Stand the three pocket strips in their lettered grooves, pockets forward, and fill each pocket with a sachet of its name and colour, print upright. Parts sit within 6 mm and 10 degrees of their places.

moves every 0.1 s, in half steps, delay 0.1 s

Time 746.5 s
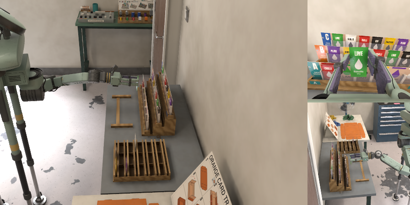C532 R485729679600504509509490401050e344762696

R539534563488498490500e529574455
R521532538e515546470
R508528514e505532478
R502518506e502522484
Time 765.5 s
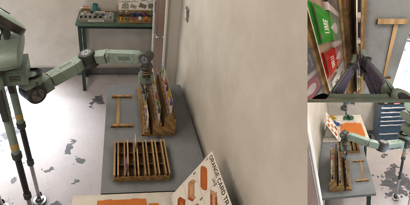C532 R498741649500600500400500490004e412697674

R500500500498500500510
R500500500
R500500500500500500500
hold
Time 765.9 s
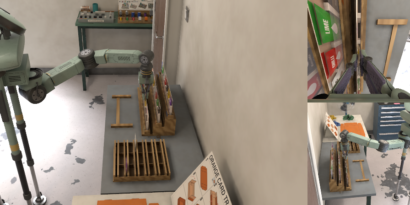C532 R498741649500600500400500490016e412697674

hold
hold
R498492484
R491474452
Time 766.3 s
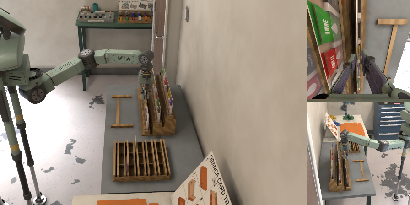C532 R498741649500600500400500490016e413697674

R484468416
R481480390
R479496378
R479504376
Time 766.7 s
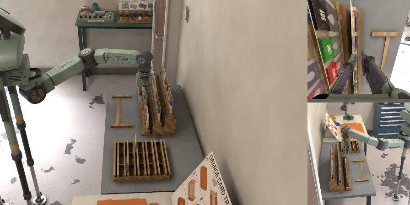C532 R494736630500600500400500490016e416693669

R479502374
R479500374
R479500374
R479502374
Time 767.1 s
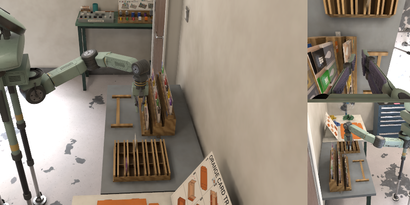C532 R490736603500600500400500490016e422692658

R481502372
R483500374
R483498376
R483500376
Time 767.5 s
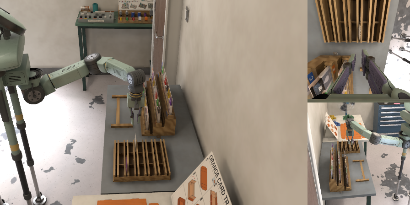C532 R486736576500600500400500490016e429691641

R483500374
R483500372
R483500372
R483502376
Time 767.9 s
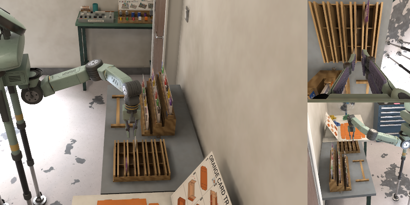C532 R482736549500600500400500490016e433691620

R485510382
R492526408
R497532438
R499520472
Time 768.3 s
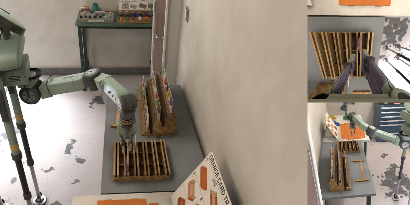C532 R479740527499600501400500490016e432694601

hold
R502500502
hold
R502516502
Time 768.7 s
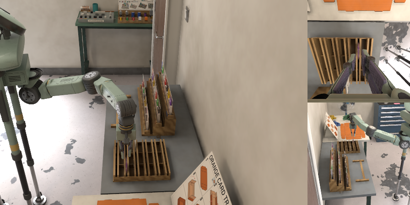C532 R479741525500600500400500490016e432695601

R500548502
R500560500500500500484
R500536500
R500506500
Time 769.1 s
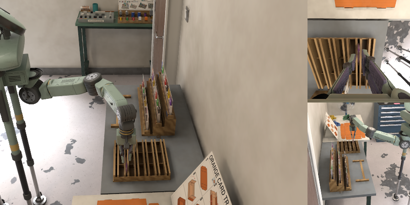C532 R480750525500600500400500490015e434699602

hold
hold
hold
hold
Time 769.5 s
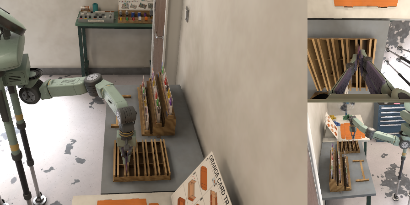C532 R480750525500600500400500490005e434699602

hold
R500480500
R500438500
R500398500
